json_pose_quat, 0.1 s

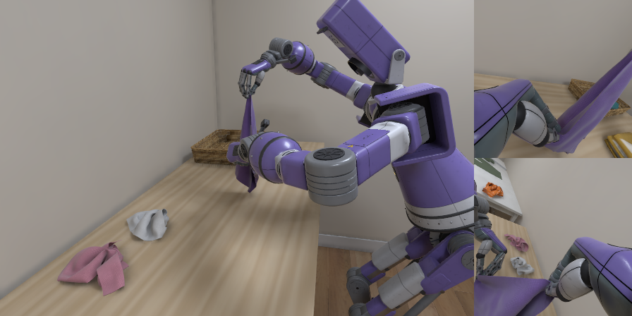R 535 -90 1200, 25 13 -96, 61 75 26, 0, tips 14 42 124, 17 52 126, 3 47 125, -12 47 122. L 508 44 1010, -16 -84 -52, -98 19 0, 0, tips 10 -39 124, 18 -47 124, 5 -50 126, -13 -47 122. Base. Camera 264 1041 1333, 26 -92 -30, -96 -27 -3
{"right": {"position": [0.535, -0.090, 1.200], "rotation": [0.095, 0.338, 0.930, 0.106], "gripper": 0.000, "thumb": [0.014, 0.042, 0.124], "index": [0.017, 0.052, 0.126], "middle": [0.003, 0.047, 0.125], "ring": [-0.012, 0.047, 0.122]}, "left": {"position": [0.508, 0.044, 1.010], "rotation": [0.376, 0.556, -0.674, 0.310], "gripper": 0.000, "thumb": [0.010, -0.039, 0.124], "index": [0.018, -0.047, 0.124], "middle": [0.005, -0.050, 0.126], "ring": [-0.013, -0.047, 0.122]}, "base": [0.000, 0.000, 0.000]}

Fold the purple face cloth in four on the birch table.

{"right": {"position": [0.527, -0.098, 1.196], "rotation": [0.091, 0.393, 0.910, 0.100], "thumb": [0.017, 0.065, 0.115], "index": [0.020, 0.035, 0.119], "middle": [0.005, 0.041, 0.122], "ring": [-0.012, 0.047, 0.121]}, "left": {"position": [0.504, 0.060, 1.027], "rotation": [0.321, 0.586, -0.690, 0.279], "thumb": [0.018, -0.062, 0.114], "index": [0.020, -0.036, 0.119], "middle": [0.005, -0.041, 0.121]}}
